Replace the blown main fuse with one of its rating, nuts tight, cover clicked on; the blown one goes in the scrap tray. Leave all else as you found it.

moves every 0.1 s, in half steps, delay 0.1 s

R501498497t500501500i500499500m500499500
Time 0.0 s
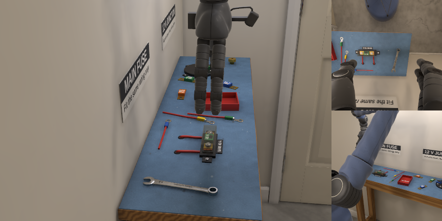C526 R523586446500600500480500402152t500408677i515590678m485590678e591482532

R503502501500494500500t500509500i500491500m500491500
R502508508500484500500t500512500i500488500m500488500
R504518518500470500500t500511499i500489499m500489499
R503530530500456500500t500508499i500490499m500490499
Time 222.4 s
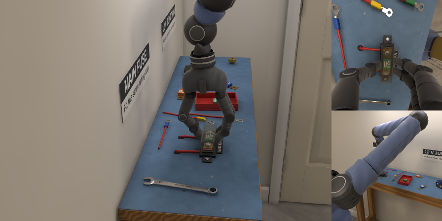C526 R524631476507600495598493483027t500475676i515525678m485525678e582512563

R505504496507500510500
R503508497504500507500
R501514497
R502524499
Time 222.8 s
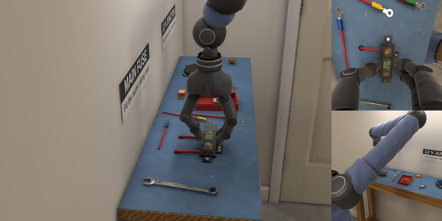C526 R524632476500600500599500483027t500475676i515525678m485525677e582509561

R502530499
R502530499
R501530497
hold
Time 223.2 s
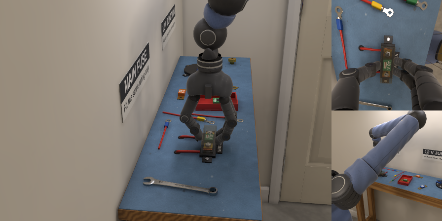C526 R524632476500600500599500483027t500475675i515525677m485525677e582510561

hold
R502518499
R502506499
R502500499
R501494497
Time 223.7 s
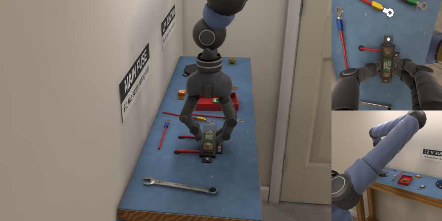C526 R524632476500600500599500483027t500476675i515525677m485525677e582510561

R503494497
R501494497
hold
hold
R501494497t500516494i500487496m500487496
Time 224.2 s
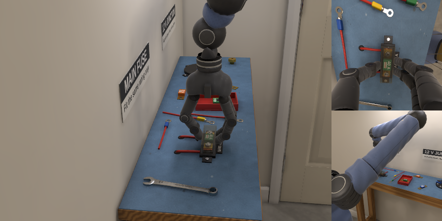C526 R524632476500600500599500483027t500475676i515525677m485525677e582510561

Rt500501500i500499500m500499500
Rt500499500i500501500m500501500
Rt500498500i500502500m500502500
Rt500497499i500503499m500503499
Rt500492500i500508500m500508500
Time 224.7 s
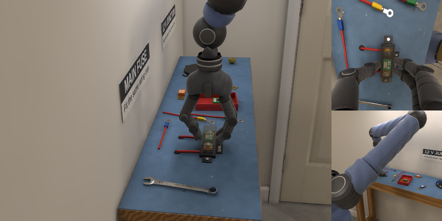C526 R524632476500600500599500483033t500472676i515528678m485528678e582510561

Rt500492500
hold
Rt500497500
hold
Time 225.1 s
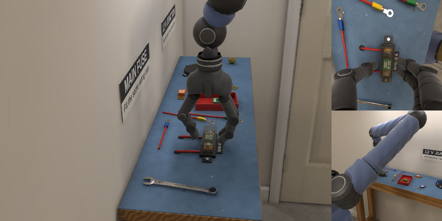C526 R524631476500600500599500483049t500464676i515535678m485535678e582510561

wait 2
R501494497
R501490497
R502482499
R502474499
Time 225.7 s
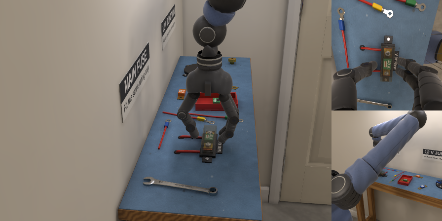C526 R524630476500600500599500483049t500464676i515535678m485535678e582509561

R501458497e511478496
R501442497e517468495
R503436497e519468494
R501438497
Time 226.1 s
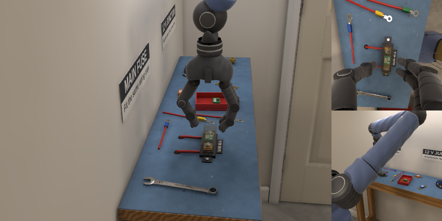C526 R524621476500600500599500483049t500464676i515535678m485535678e585504561

R499450498
R501462497
R501478497
R501486497
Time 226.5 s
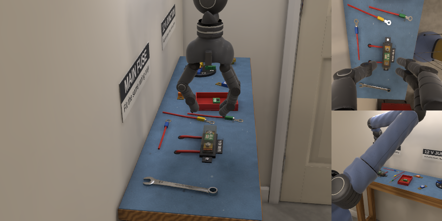C526 R524611476500600500599500483049t500464676i515535678m485535678e589499560

R501492497
hold
hold
hold
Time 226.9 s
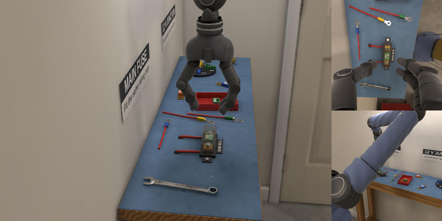C526 R524610476500600500599500483049t500464676i515535678m485535678e589498560

hold
hold
hold
hold
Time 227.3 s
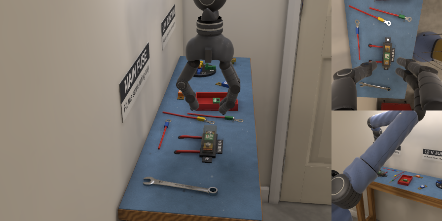C526 R524610476500600500599500483049t500464676i515535678m485535678e589498560

hold
hold
hold
hold
